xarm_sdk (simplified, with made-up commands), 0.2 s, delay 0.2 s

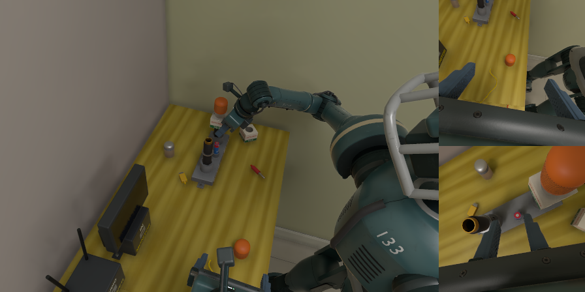R 397 -441 1017, 42 -20 -88, -46 -89 -2, 37. L 376 78 1130, -20 -74 -65, -96 27 -2, 110. Base. Camera 446 324 1719, -4 -70 -71, -100 -3 8
right.set_servo_cartesian([396.7, -440.6, 1016.7, -178.9, -27.9, -27.9])
right.set_gripper_position(289)
left.set_servo_cartesian([376.3, 77.8, 1130.2, -178.5, -49.6, -106.8])
left.set_gripper_position(850)
base.move(0.0, 0.0, 0.0)

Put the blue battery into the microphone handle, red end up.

right.set_servo_cartesian([405.4, -454.9, 967.7, -180.2, -26.4, -32.9])
left.set_servo_cartesian([376.4, 77.8, 1130.1, -178.6, -49.6, -106.8])
base.move(-0.2, 0.1, 0.0)
